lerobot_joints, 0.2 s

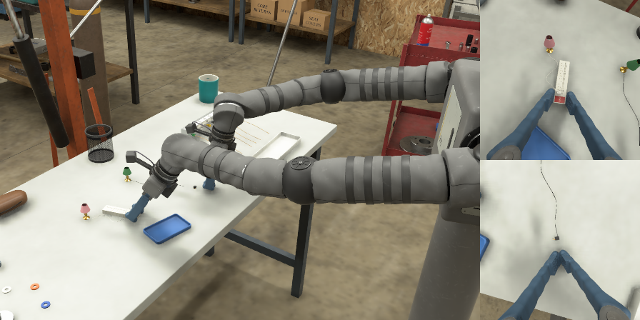R joints 77 12 -81 60 -141 95 12, 696 -62 17, 21 2 -98, 12 -99 0, 0. L joints 76 5 -80 32 -138 63 14, 843 127 19, 54 -1 -84, -2 -100 0, 24. Camera 327 1130 829, 20 -84 -50, -97 -25 3
{"right_j1.pos": 76.6, "right_j2.pos": 12.5, "right_j3.pos": -81.0, "right_j4.pos": 60.4, "right_j5.pos": -141.3, "right_j6.pos": 95.3, "right_j7.pos": 12.4, "right_grip.pos": 0, "left_j1.pos": 76.5, "left_j2.pos": 5.5, "left_j3.pos": -79.5, "left_j4.pos": 31.7, "left_j5.pos": -138.2, "left_j6.pos": 63.4, "left_j7.pos": 13.8, "left_grip.pos": 20}

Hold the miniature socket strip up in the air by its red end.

{"right_j1.pos": 77.2, "right_j2.pos": 12.4, "right_j3.pos": -80.8, "right_j4.pos": 59.9, "right_j5.pos": -140.7, "right_j6.pos": 96.1, "right_j7.pos": 12.0, "right_grip.pos": 6, "left_j1.pos": 77.0, "left_j2.pos": 4.9, "left_j3.pos": -80.0, "left_j4.pos": 31.6, "left_j5.pos": -137.4, "left_j6.pos": 66.2, "left_j7.pos": 12.6, "left_grip.pos": 19}
